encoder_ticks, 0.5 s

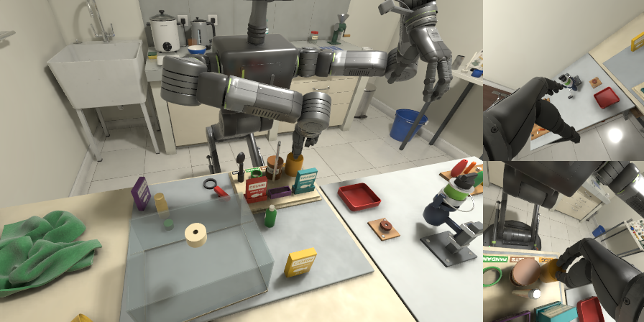R joints 113 16 -106 87 -36 75 93, 393 25 113, 0 0 -100, -84 55 0, 8, tips 15 33 125, 23 57 126, 6 56 126, -10 40 66, -21 39 59. L joints 104 54 -47 109 77 -111 46, 465 275 326, 0 0 -100, -100 0 0, 96, tips 15 12 123, 21 -106 124, 4 -106 125, -13 -107 122, -28 -104 102. Torso joints 203. Base. Camera 886 -328 550, -73 25 -64, 31 95 2
3338,2224,846,3042,1633,2898,3106,8,15,33,125,23,57,126,6,56,126,-10,40,66,-21,39,59,3228,2658,1510,3283,2929,785,2570,96,15,12,123,21,-106,124,4,-106,125,-13,-107,122,-28,-104,102,203,0,0,2048

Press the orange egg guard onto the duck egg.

3330,2223,841,3042,1627,2890,3103,5,15,37,125,23,57,125,6,56,125,-10,41,65,-21,39,60,3228,2658,1510,3282,2929,785,2569,96,15,12,123,21,-106,124,4,-106,125,-13,-107,122,-28,-104,102,203,0,0,2048
